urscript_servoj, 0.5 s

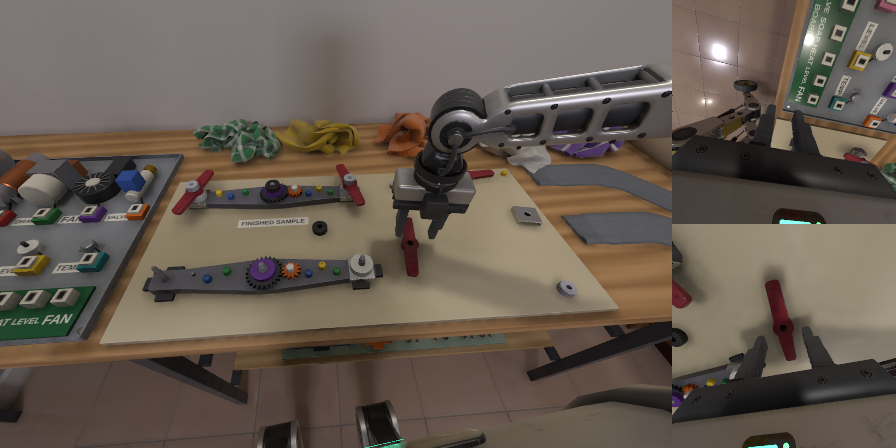R joints 103 52 -114 117 -89 74 -102, 386 -208 903, 0 0 -100, -26 -96 0, 50. L joints 98 97 -83 119 -84 103 -73, 301 430 1014, 0 0 -100, 100 -10 0, 24. Torso joints 400. Base. Head -10 49. Camera 116 -13 1269, 64 -11 -76, -17 -99 0
servoj([1.8007, 0.9121, -1.9934, 2.0439, -1.5501, 1.2942, -1.7752]) # right
rq_move(140) # right
servoj([1.7149, 1.6851, -1.4550, 2.0732, -1.4582, 1.8062, -1.2697]) # left
rq_move(199) # left
set_torso([0.400])
set_base([0.000, 0.000, 0.0000])
set_head([-0.1695, 0.8620])

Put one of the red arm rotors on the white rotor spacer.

servoj([1.7212, 0.8884, -2.0213, 2.0144, -1.6252, 1.2296, -1.7601]) # right
set_base([0.000, 0.000, 0.0004])
set_head([-0.1682, 0.8618])
